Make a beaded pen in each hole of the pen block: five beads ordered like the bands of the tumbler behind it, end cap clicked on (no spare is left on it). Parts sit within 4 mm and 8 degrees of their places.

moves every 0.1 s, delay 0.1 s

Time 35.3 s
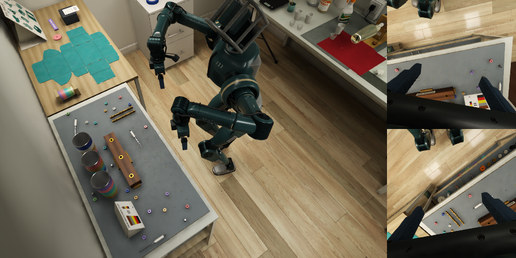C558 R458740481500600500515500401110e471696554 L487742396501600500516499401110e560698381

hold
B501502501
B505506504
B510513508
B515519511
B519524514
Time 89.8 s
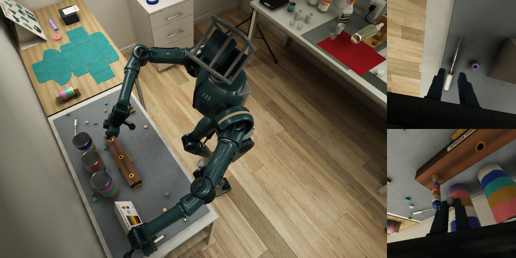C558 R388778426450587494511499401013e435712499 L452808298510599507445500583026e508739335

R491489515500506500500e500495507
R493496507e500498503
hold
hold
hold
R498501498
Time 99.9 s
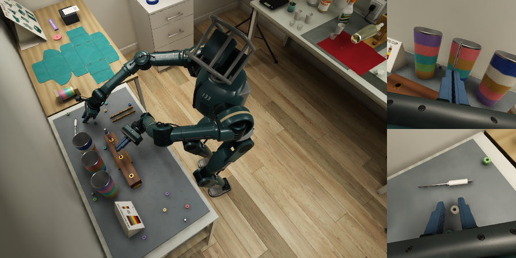C558 R339807465439576480469500595026e431743518 L402783402434513426425500567003e467730392

R501508500 L500506500
R500508500 L501508500
R500509501 L500512500
R500509500 L499515500
R500508500501500499500 L500517500
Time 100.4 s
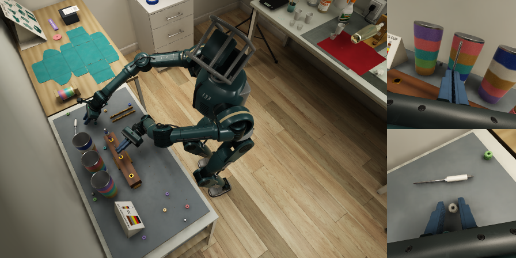C558 R340812465439576480469500595026e431746517 L401789402434513426425500567003e467734393

R500505500 L500515500
R500503500500500500500 L500513500
L500509500
R500501500 L500505500
R500501500 L500502500
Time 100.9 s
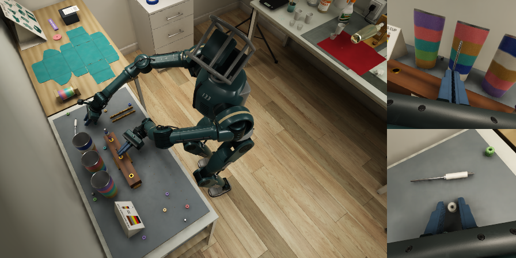C558 R340814465439577480469500595026e431747516 L402795402434513426425500567003e467739394

hold
hold
R500500500500500500474 L500500500499500500523
hold
hold
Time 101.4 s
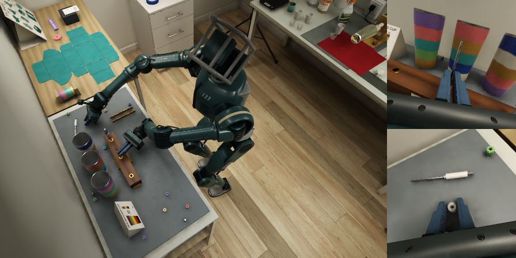C558 R340814465439577480469500595018e431747516 L402795402434512426425500567015e467739394

hold
hold
hold
hold
hold
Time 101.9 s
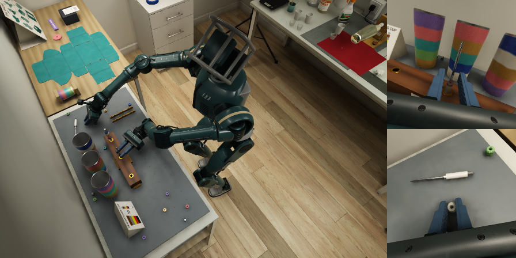C558 R340814465439577480469500595017e431747516 L402795402434512426425500567026e467739394

R504492498 L505494506
R510482496 L512487510501500499500
R520472491500497500500 L518482506503499498500
R531467485500495500500 L522482496504498497500
R537465480500493500500 L527487478507498496500
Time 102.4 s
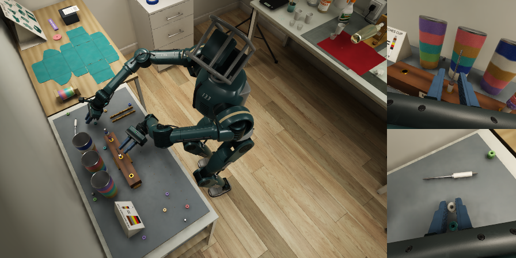C558 R346805462439577478466500594017e431741521 L407789405435516426425500566026e467735393

R540467479500492500500e503475517 L531493463509497494500e506488475
R541469477500492499500 L532497456511496493500e519479450
R541471477501491499500 L532499455512497492500e526482443
R542472475501490500500 L532502455513496492500e530486447
R542473474500490500500 L532504457513496491500e535487450
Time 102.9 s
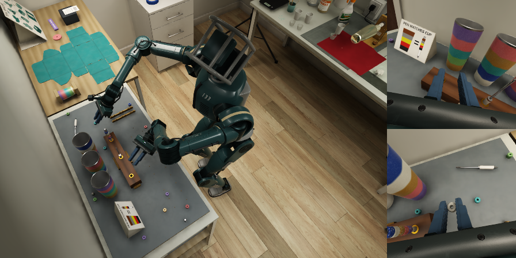C558 R368787450443576470452499588017e433728531 L425787384442538428421497562026e475723369

R542475472500491499500 L532504458513496491500e540488453
R543478470500491499500 L532504458512496491500
R542480468500490500500 L532505459512495491500
R541483466500490500500 L532506459513495491500
R539489462500491499500 L532507459513496491500e561509463
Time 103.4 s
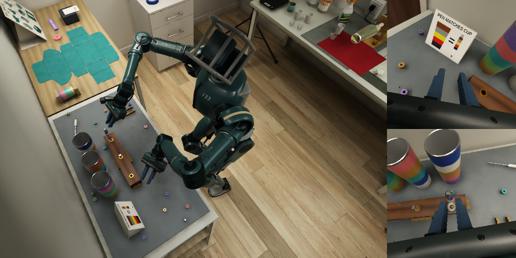C558 R394774431451576459435499576017e433720527 L444790358458566437416497553026e505718338

R536495458500492500500 L533508459513496491500e566519467
R528503455500493500500 L533511458512496492500e566522475
R518509456500494500500 L531515459511496493500
R506509467499495500500 L525523467509497494500
R498507480 L517529478507498495500e524515496
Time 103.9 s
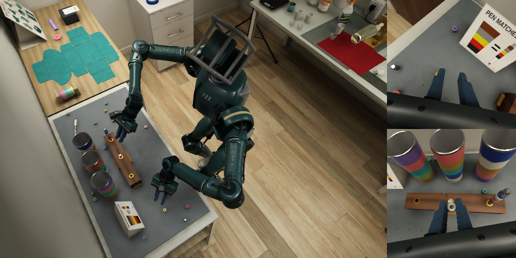C558 R407775410456577453427499568017e432720511 L460796338472582450412498547026e533726327

R496504492 L509528490505498496500e506514499
L503521497503499497500e497508500
L501511500e497503500
Le499500500
R500500500
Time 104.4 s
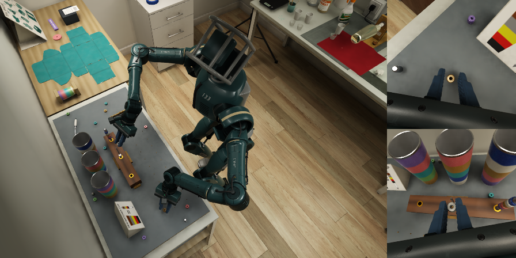C558 R405776407456576452426500567017e432722507 L463807334477587456411500546026e538732326

hold
R499500499
R496500495
R493500491
R492501491e501499490
R494501493
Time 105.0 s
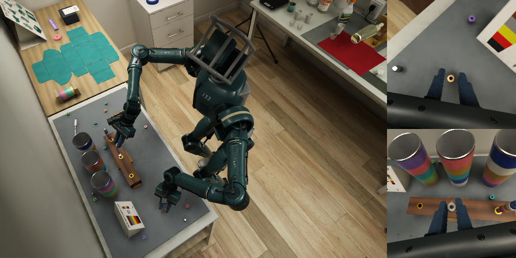C558 R404776405456576452426500567017e432722505 L463807334477587456411500546026e538732326

R496503497
R499507499
R500511499
R500514499
R500519500
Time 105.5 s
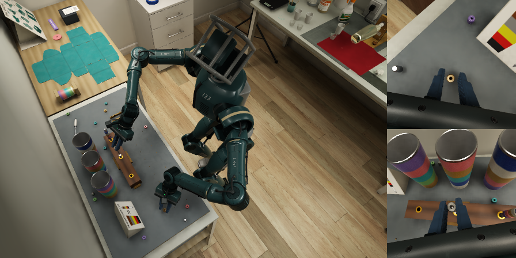C558 R402780403457576452426500567017e432724502 L463807334477587456411500546026e538731326

R500522500
R500524500
R500524500
R500521500
R500518499
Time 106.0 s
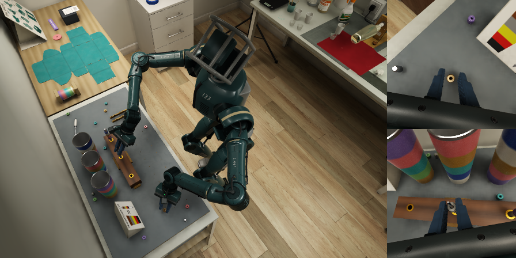C558 R402791403457576452426500567017e431730501 L463807334477587456411500546026e538731326

R500512500
R500505500500500500510
hold
hold
R500500500
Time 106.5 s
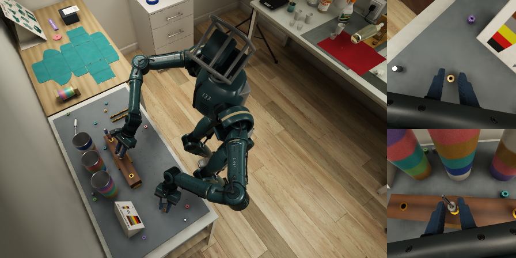C558 R402797403456576452426500567027e431734500 L463807334477587456411500546026e538731326

hold
hold
hold
hold
hold
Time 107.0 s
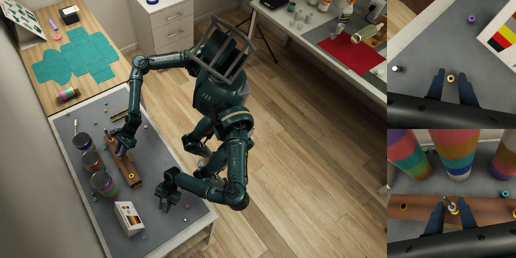C558 R402797403457576452426500567027e431734500 L463807334477587456411500546026e538731326

R504495508e499493507
R508490520500502500500e498488518
R507489538500510499500e498487529
R504491554501519497500
R499495561501525497500
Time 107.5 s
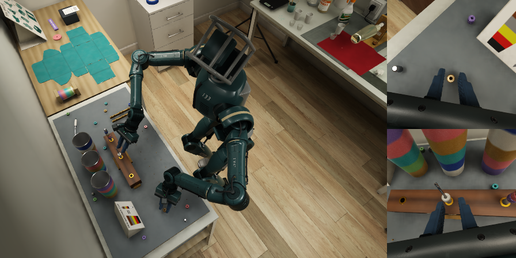C558 R405793415453577457434501575027e431729512 L463807334477587456411500546026e538732326

R496500561500528496500
R493503560500530496500e503498529
R493504559501530496500
R493505558501531496500
R494506558500532496500
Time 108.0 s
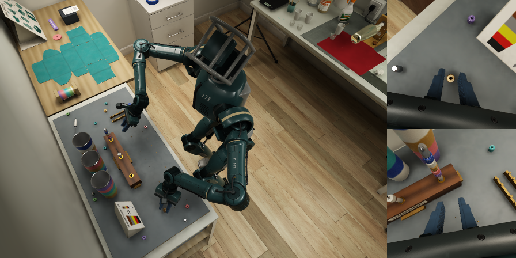C558 R402793448443581486481504598027e432729529 L463807334477587456411500546026e538732326

R494507558501531496500e505502521
R495508557501531496500e506501523
R495509558501531496500e507505523
R496511559501529496500e509506525
R496515557500526497500e511506527
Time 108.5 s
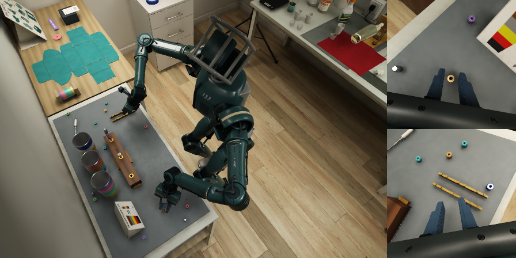C558 R400797480451585519540502592027e436731542 L463807334477587456411500546026e538731326

R497518552500523497500e511508525
R498517536501517498500e507507515
R499515519501509499500
R500510507500504499500
R500503502500501500500
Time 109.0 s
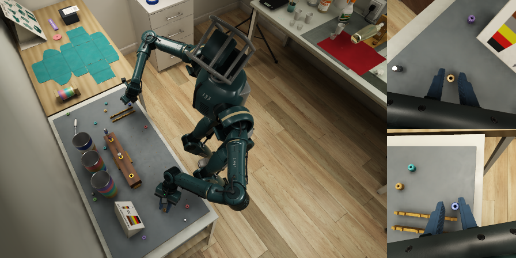C558 R399806500462586533566500575027e440734549 L463807334477587456411500546026e538732326

R500500500
hold
R500501499
R501506499
R501513499
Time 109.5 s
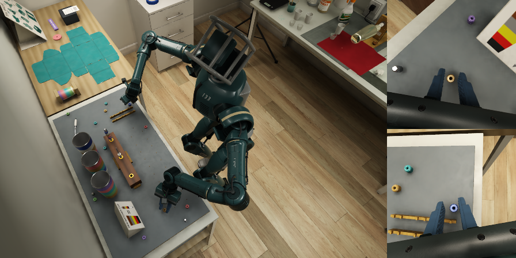C558 R399807500462586534567500575027e440735549 L463807334477587456411500546026e538732326

R501516499
R501515499
R501510499
R500505500
R500502500
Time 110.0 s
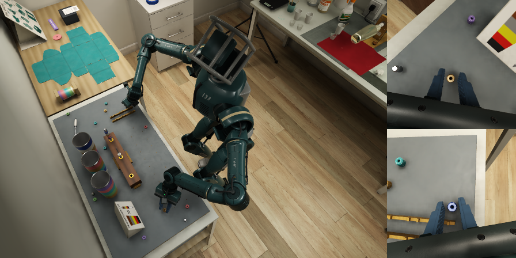C558 R399814500462586534567500575027e439738548 L463807334477587456411500546026e538732326

hold
R500500500500501500473
hold
hold
hold
